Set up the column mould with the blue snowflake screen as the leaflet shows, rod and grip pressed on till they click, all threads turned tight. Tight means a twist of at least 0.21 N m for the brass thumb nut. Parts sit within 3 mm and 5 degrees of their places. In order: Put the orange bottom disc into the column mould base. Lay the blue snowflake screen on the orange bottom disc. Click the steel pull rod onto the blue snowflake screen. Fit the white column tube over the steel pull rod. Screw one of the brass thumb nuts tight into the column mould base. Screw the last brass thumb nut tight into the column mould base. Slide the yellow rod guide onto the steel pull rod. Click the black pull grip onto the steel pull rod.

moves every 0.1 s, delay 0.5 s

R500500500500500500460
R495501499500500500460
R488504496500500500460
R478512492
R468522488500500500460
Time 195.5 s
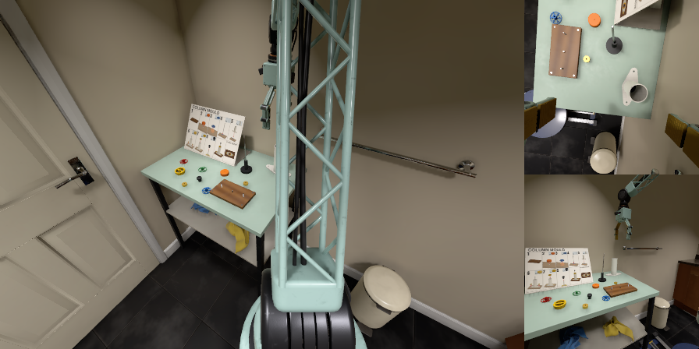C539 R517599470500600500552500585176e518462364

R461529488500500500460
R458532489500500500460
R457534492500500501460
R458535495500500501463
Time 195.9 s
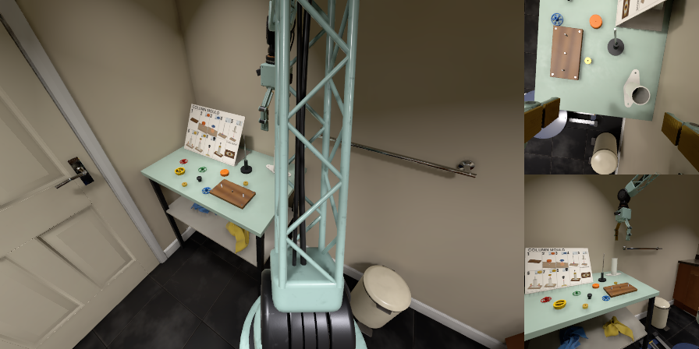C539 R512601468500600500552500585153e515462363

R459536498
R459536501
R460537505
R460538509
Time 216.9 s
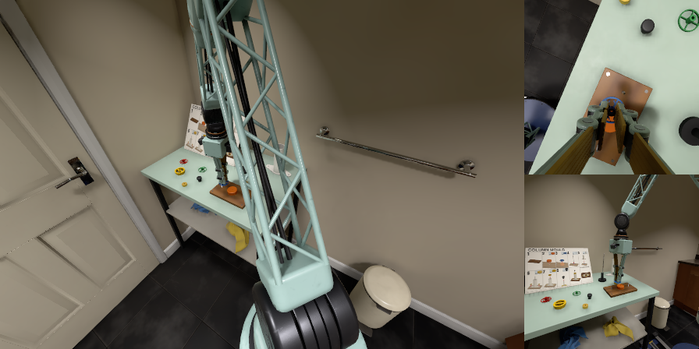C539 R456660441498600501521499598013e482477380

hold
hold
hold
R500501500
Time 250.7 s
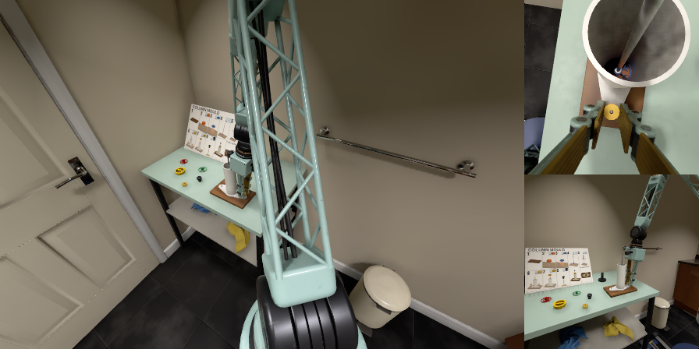C539 R478672431489599507551499586030e496478385

R506500494500501500500
R506500499
R503500505
R490501513
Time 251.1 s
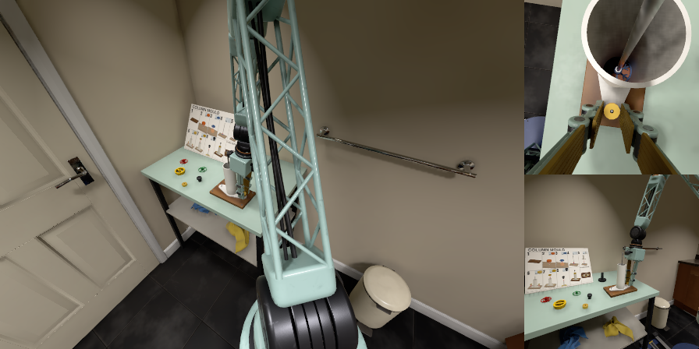C539 R478673430490599506551500586030e496478385

R477501516
R479501509
R491500497
R508499488
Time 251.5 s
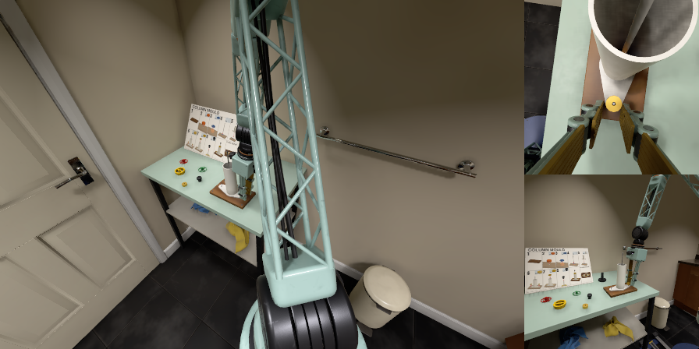C539 R481673429490599507552499586030e498478385

R521499484
R521499490
R510499502
R491500513
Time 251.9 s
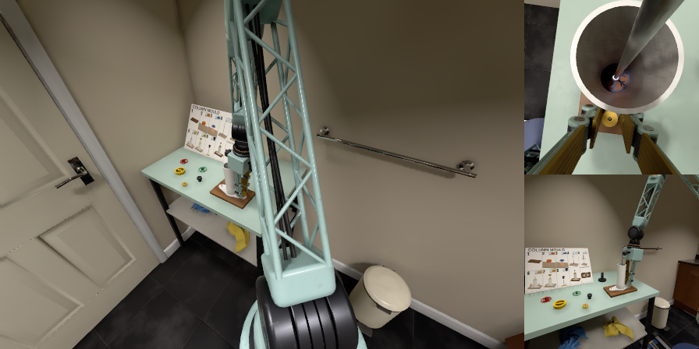C539 R475673432491599505551500586030e493479386

R478501516
R478501510
R491500498
R509499487
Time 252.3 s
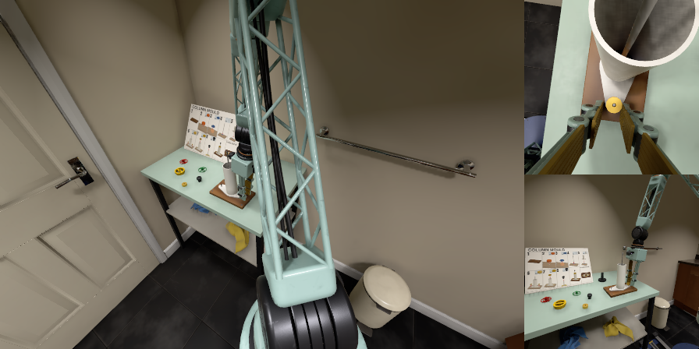C539 R481673429490599507552499586030e498478385

R522499484
R521500490
R509500502
R491501512
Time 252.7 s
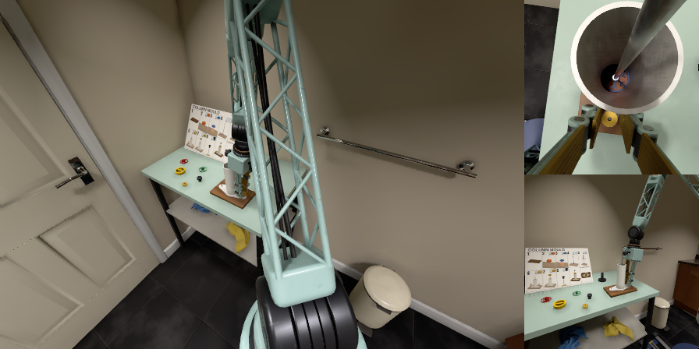C539 R474673433491599506551500586030e493479385

R478501516
R479501510
R491500498
R509500487
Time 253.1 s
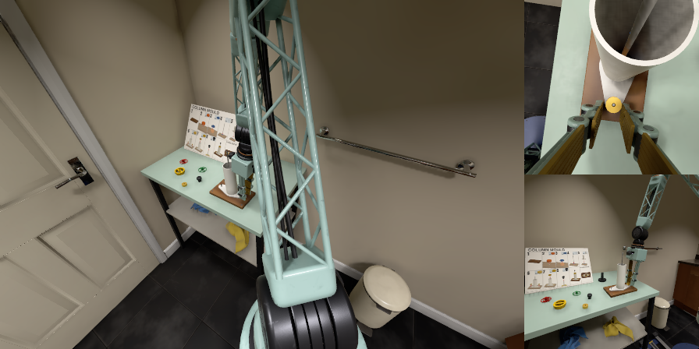C539 R481673429490599507552499586030e498478385

R521499484
R521499491
R509500502
R491501512
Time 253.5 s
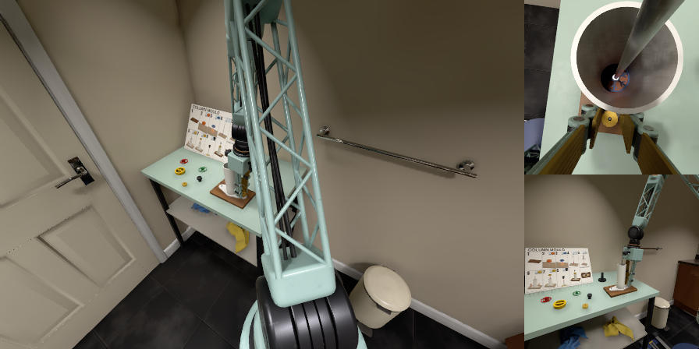C539 R474673433491599505551500586030e493479385

R478501515
R479501510
R491501498
R509500487
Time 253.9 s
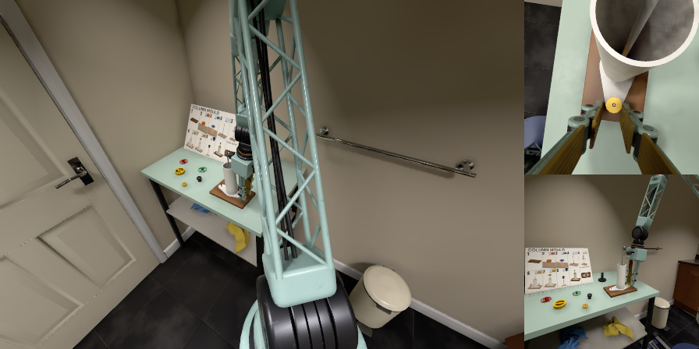C539 R481672429490599507552499586030e498477385

R522499485
R521499490
R509500502
R491501512
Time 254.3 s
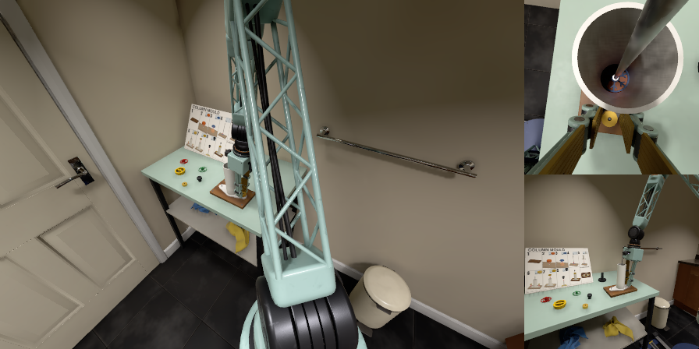C539 R474673433490599506552500586030e493479385

R479501516
R481501514
hold
hold
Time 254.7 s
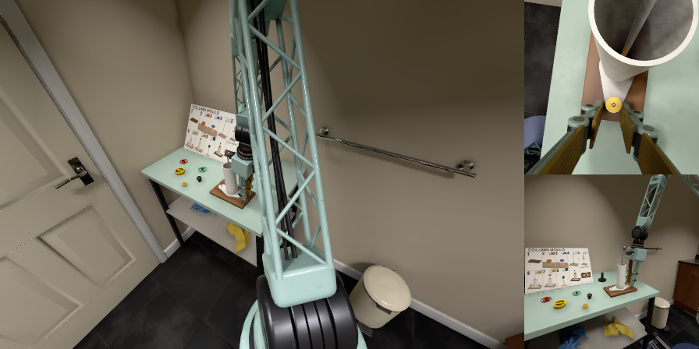C539 R481672429490599507552499586030e498477385

hold
R498500498
R498500493
R509500486
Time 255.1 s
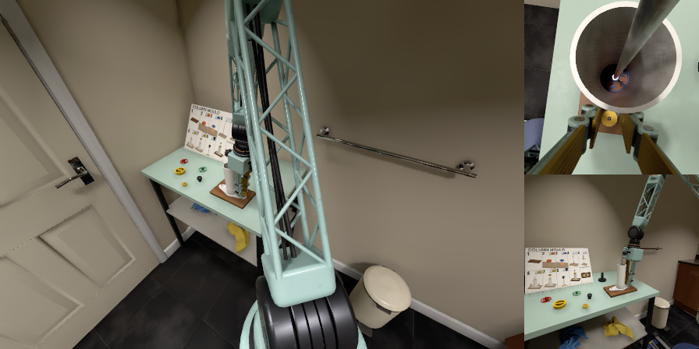C539 R475673433491599505552501586031e494479386

R522499484
R521499490
R509500502
R491501512
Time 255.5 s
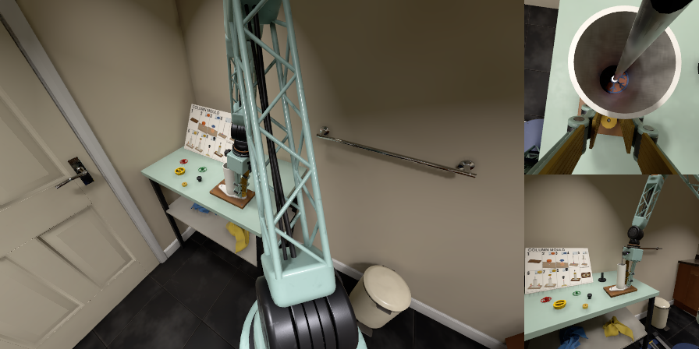C539 R474673433490599506552500586031e493479386

R479501515
R479501510
R490501498
R508500487
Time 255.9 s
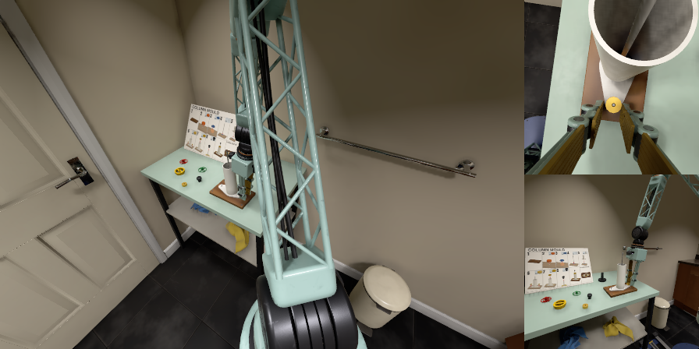C539 R481673429489599507552499586030e498477385

R522499484
R522499490
R509500502
R491501512
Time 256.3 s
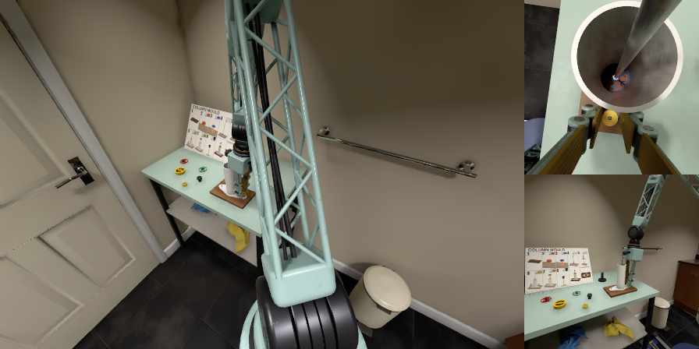C539 R474673432490599505551500586030e493479385

R478501516
R479501509
R490501498
R509500487
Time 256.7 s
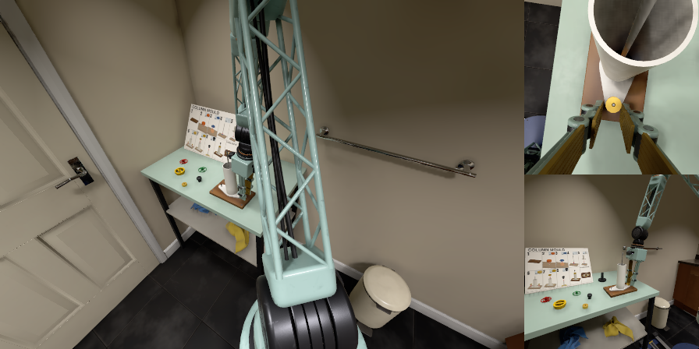C539 R481672429490599507552499586030e498477385

R522499484
R522499490
R509500502
R491501512
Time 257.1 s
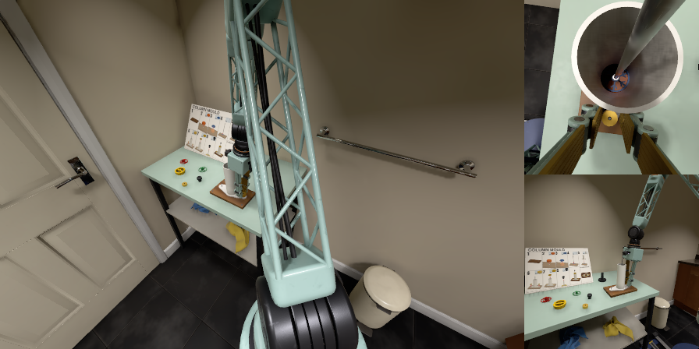C539 R474673432491599506551500586030e493479385

R478501516
R479501510
R491501498
R509499487
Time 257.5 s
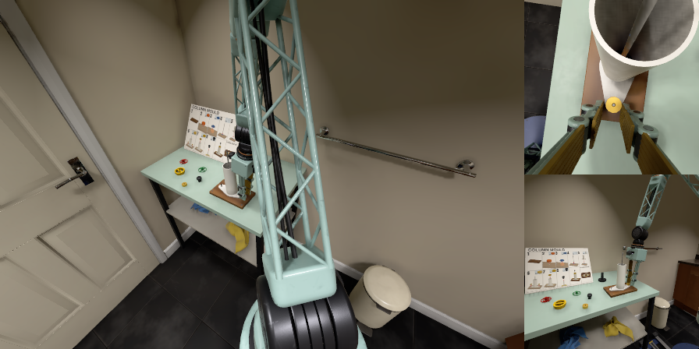C539 R481673429490599507552499586030e498478385

R522499484
R521499490
R509499502
R491500513
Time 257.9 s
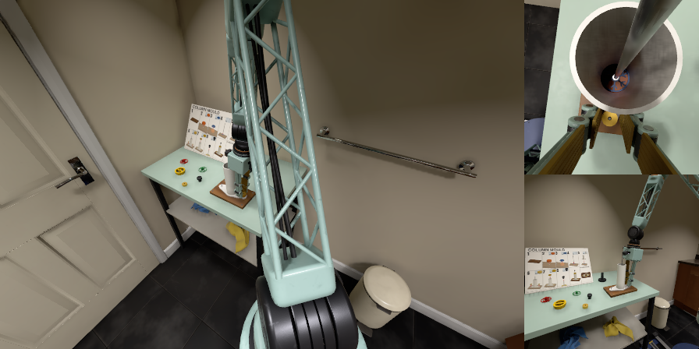C539 R474673432490599505551501586030e493479386

R478501516
R479501510
R490501498
R509499487
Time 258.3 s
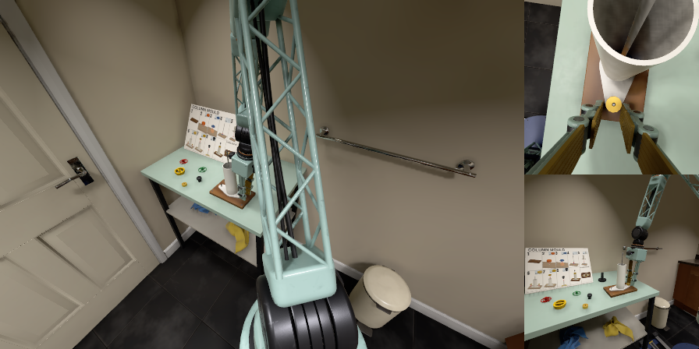C539 R481673429490599507552499586030e498478385

R522499484
R521499490
R509500501
R491501512
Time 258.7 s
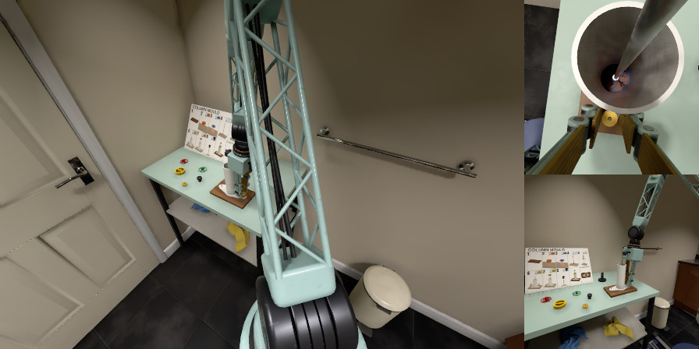C539 R474673433490599506552500586030e493479385

R479502516
R479501510
R491501498
R509499487
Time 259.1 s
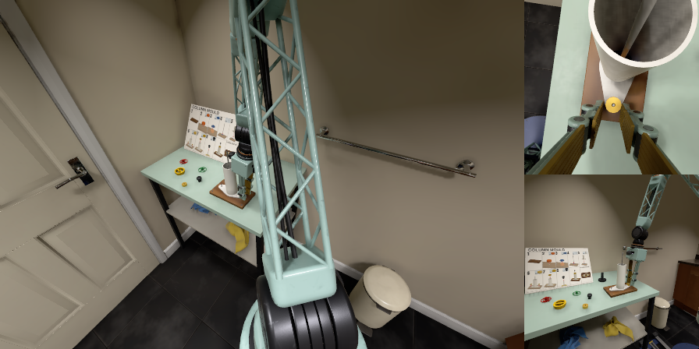C539 R481672429490599507552499586030e498477385

R522500485
R522500490
R510500502
R491501512
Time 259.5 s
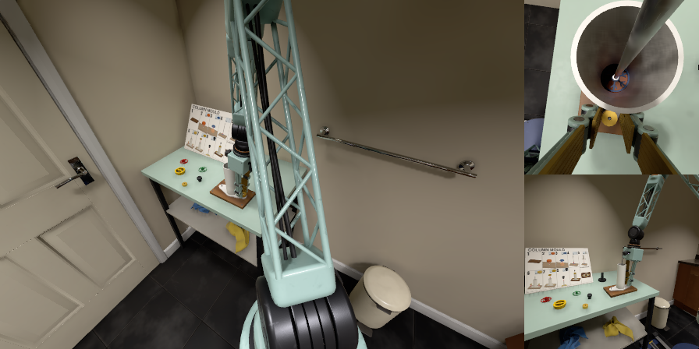C539 R474673432490599506552500586030e493479385

R478500516
R480501514
hold
hold
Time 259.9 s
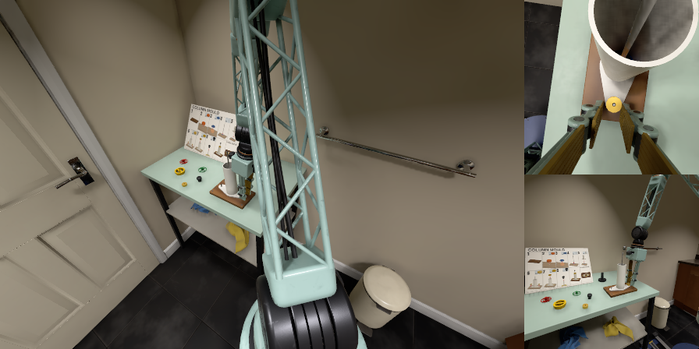C539 R480673429490599506551500586030e497478385

hold
R498499498
R498499493
R510500486
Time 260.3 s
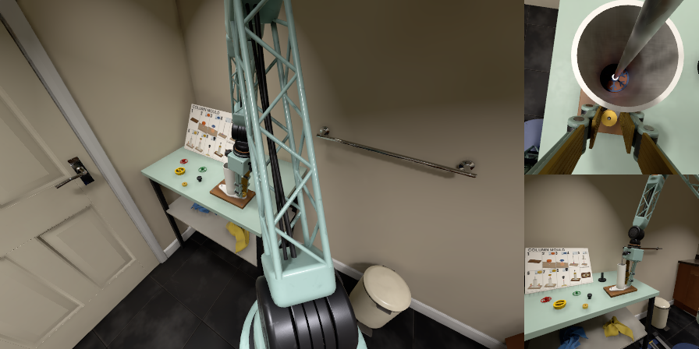C539 R475673433490599507552499586031e493479386

R522500484
R522500490
R510500502
R491502513
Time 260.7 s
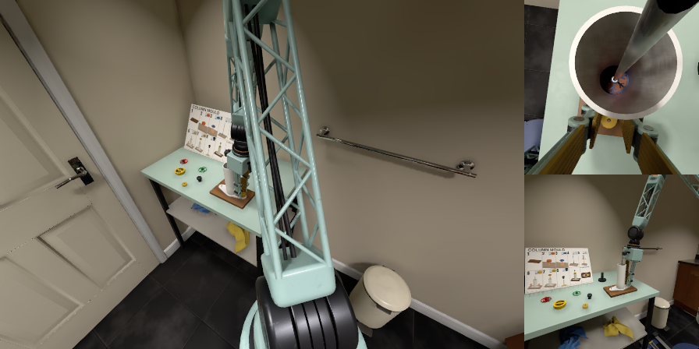C539 R474673433490599506552500586031e493479386

R478502515
R478502510
R489501500499499500500
R499499495500493501500
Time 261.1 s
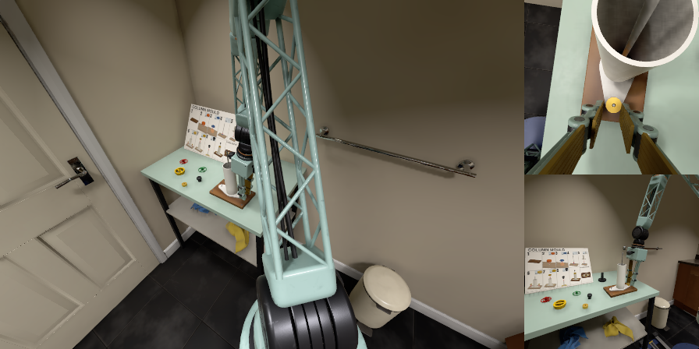C539 R481672429489599508552499586030e498477385

R505499498501487501505
R507500499500484500500
R507500499500483500500
R506500498500482500500
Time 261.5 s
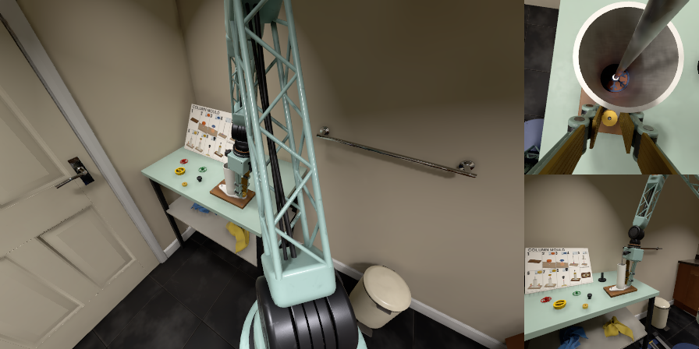C539 R474673433490599506551500586030e493479385

R505500498500482500500
R503500499499483500500
R501501500499484500500
R500500500500485500500
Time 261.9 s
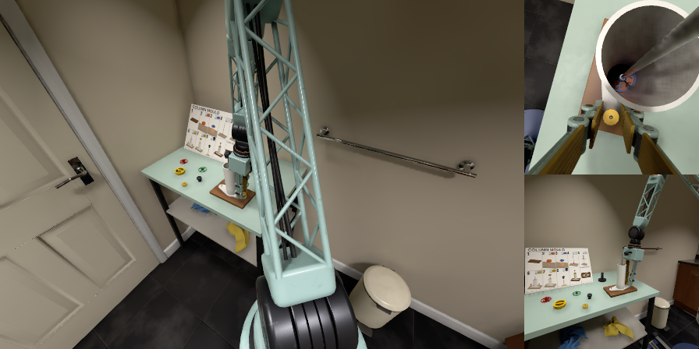C539 R476673432489599505537499593035e495479386

R500499500500488500500
R500500501500493500500
hold
hold
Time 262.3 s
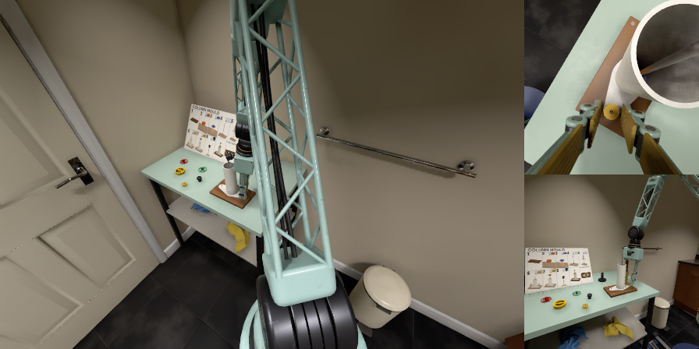C539 R478673431488599502511500599035e497479387

hold
R500500500500500500464
hold
hold
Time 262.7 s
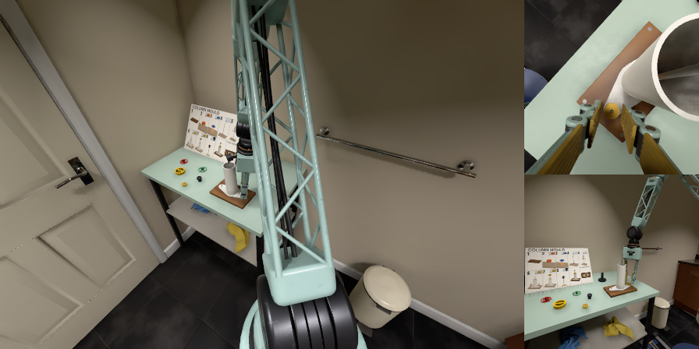C539 R478673431488599499493500600035e497480388

hold
hold
hold
R500500500500508500500
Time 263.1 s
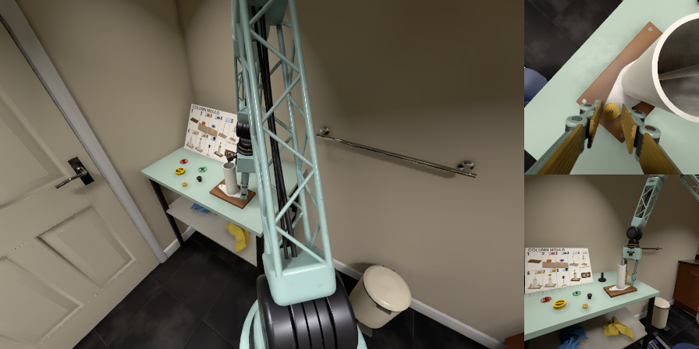C539 R478673431488599499493500600027e497480388

R500500500500515500500
R500500500500518500500
R499500500500518500500
R500500500499519500500
R500500500500518500500
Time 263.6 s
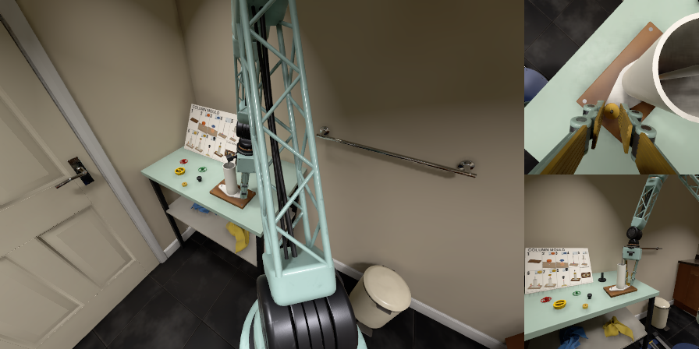C539 R478673431488599500497500600026e497480387

R500499499500518500500
R500499500500517500500
R500500500499510500500
hold
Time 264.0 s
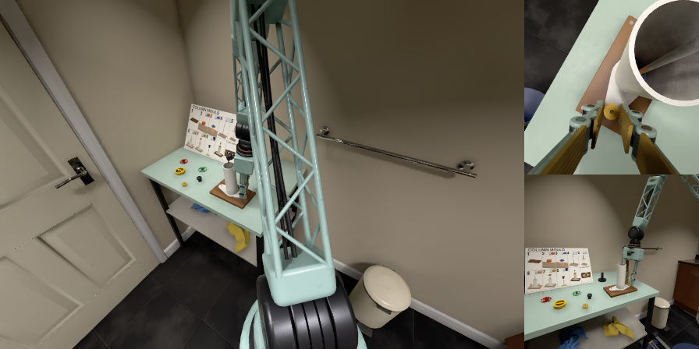C539 R478673431488599503523499597027e497479386

hold
R500500500500507500500
R500500499500514500500
R500499499500517500500
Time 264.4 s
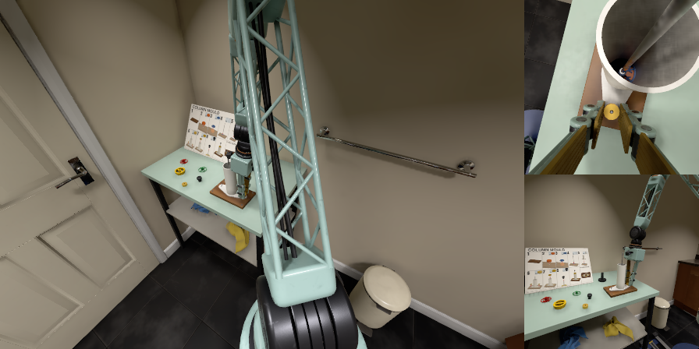C539 R478673431489599506544500590026e496479386

R500499499500518500500
R499500500499519500500
R499500500499519500500
R499500500499518500500
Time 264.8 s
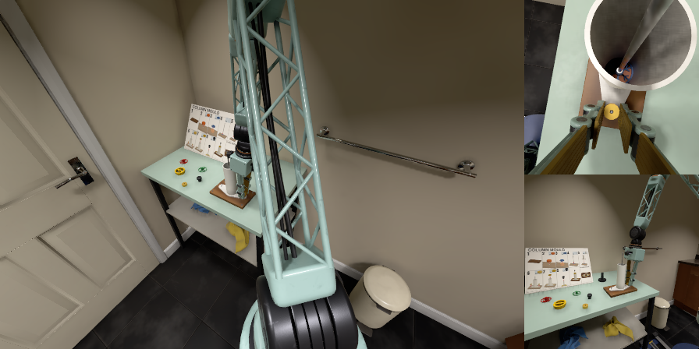C539 R478673431490599507553500585025e495478385

R500500499500517500500
R500500499500511500500
hold
hold
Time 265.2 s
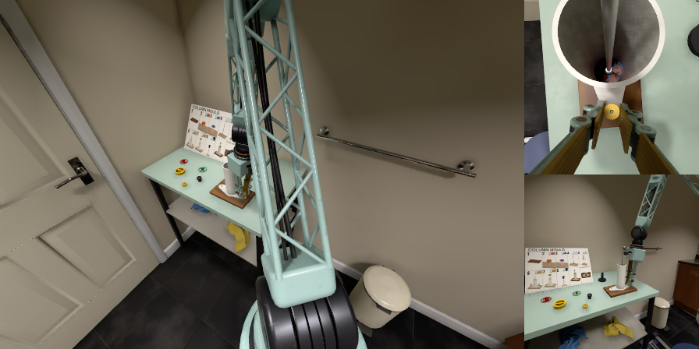C539 R477673431492599509573500568026e494478384

R500500500500501501513
hold
hold
hold
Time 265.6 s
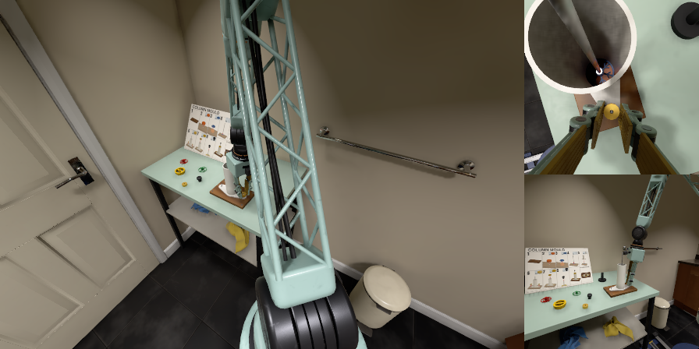C539 R477673431494599510583499556027e492478384

hold
hold
R500493499
R498488498
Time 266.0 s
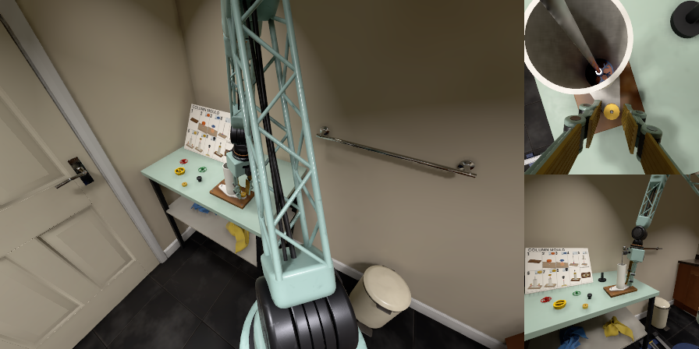C539 R477673431493599510583500556040e493478384

R492487491499499499500
R483490484498498499500
R471491476498496498500
R461491472497495498500
R453492475496495497500
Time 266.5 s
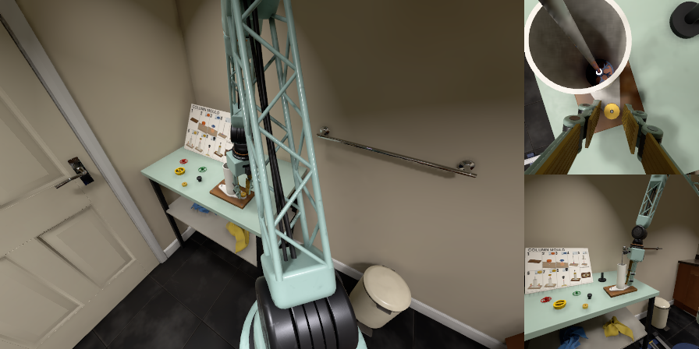C539 R477670430493599510583500556040e493476382

R450492483495494497500
R447493494495493498500
R445495505494493498508
R446497514494493498500
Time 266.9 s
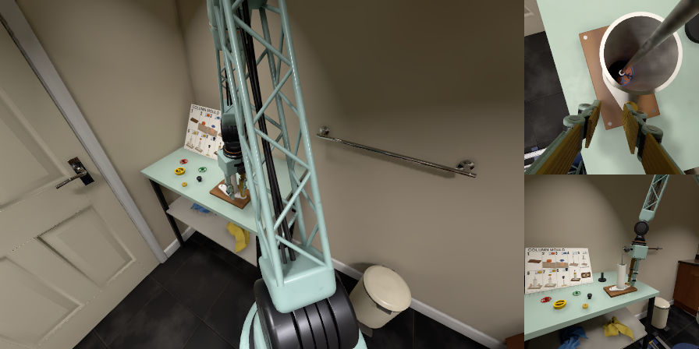C539 R468667423495600508581499559040e488473376

R447498519495493498500
R449499522495493498500
R449500524496493498500
R450501527496493498500
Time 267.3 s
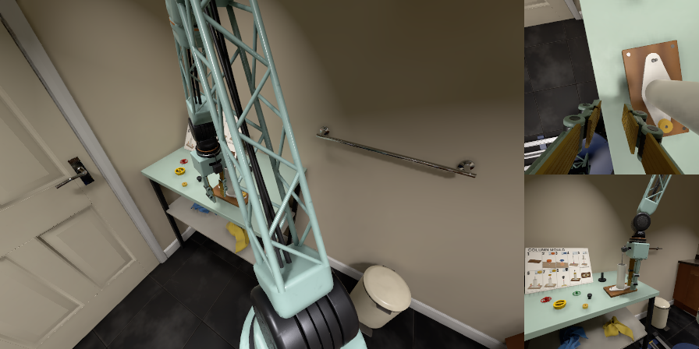C539 R444663418501600502574498567041e470474369

R452501529497493498500
R456504535497493498500
R461506539498494498500
R468507542499495498500
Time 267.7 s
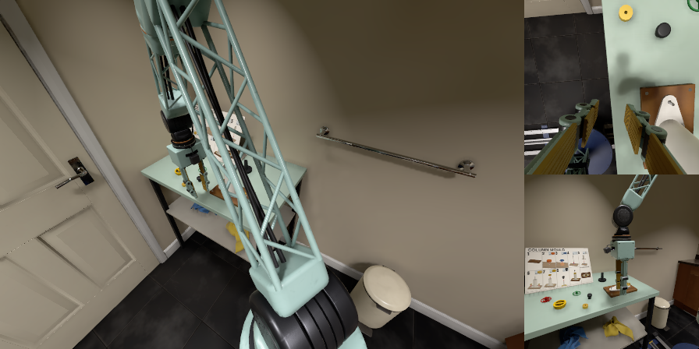C539 R422662426507600495567499574048e456483373

R475508540499496499500
R482509535500496500500
R488510528500497500500
R493509517
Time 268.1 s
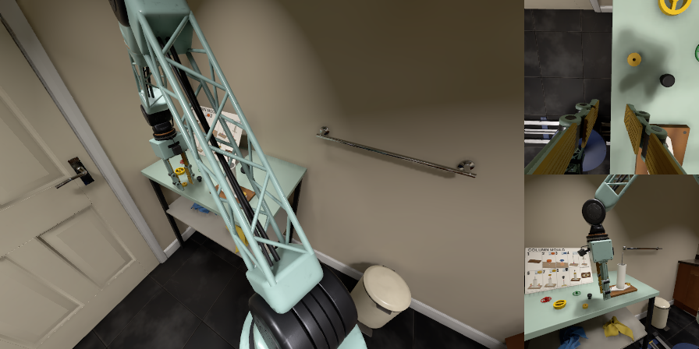C539 R404663440514599490560500580048e444497381

R497509509
R500506502
hold
hold
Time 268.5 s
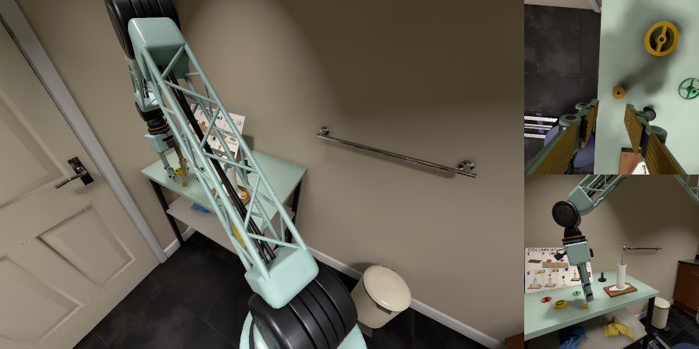C539 R395666454518598488555500583048e437511391

hold
R500507500
R500514500
R500520501
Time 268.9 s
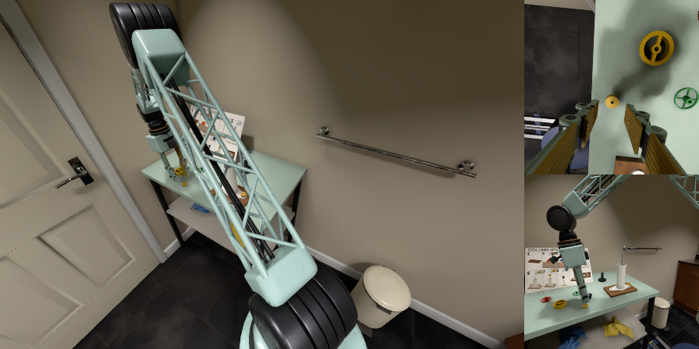C539 R394668456517598488555500584048e436513392

R499520501
R500517500
R500513500
hold
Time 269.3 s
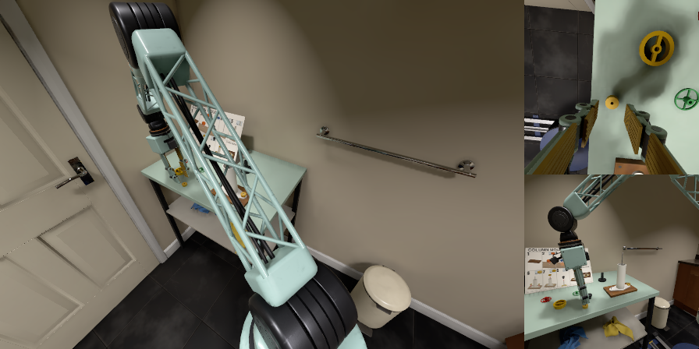C539 R394671456517598489555500584048e436514393

hold
hold
R500500500501500500460
R500501500501500500460
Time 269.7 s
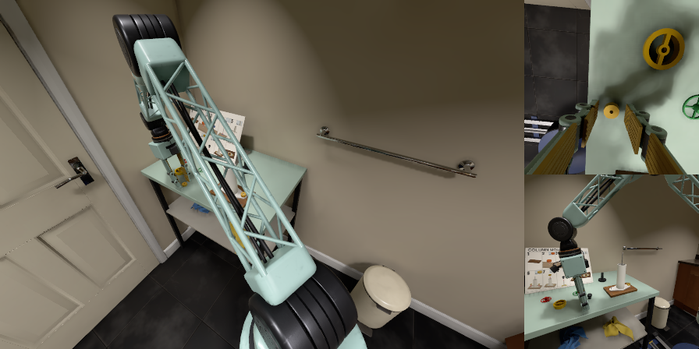C539 R394678456517598489555500584048e434519395

R500500500500500500460
hold
R500500500500500500461
hold
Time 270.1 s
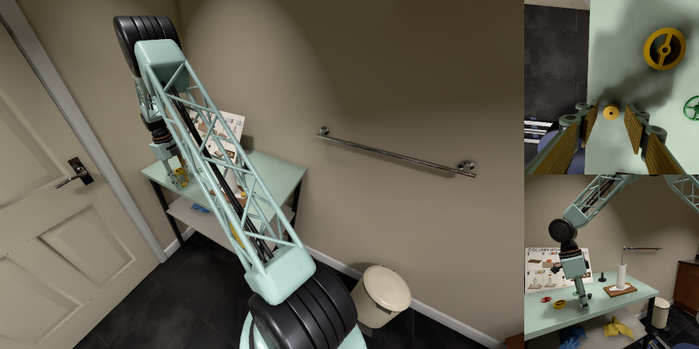C539 R394679457517598489555500584048e434519395

hold
hold
R501495499
R504489499500499500500
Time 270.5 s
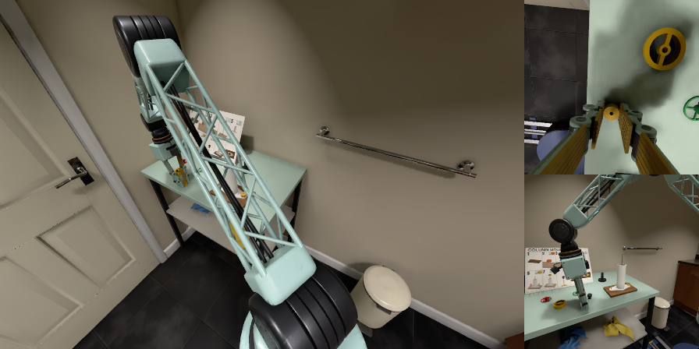C539 R394679457517598490555499584027e434518395

R516484498500496500500
R529482497499494500500
R542482496499491500500
R550483495499489500500
R555486494500487499500
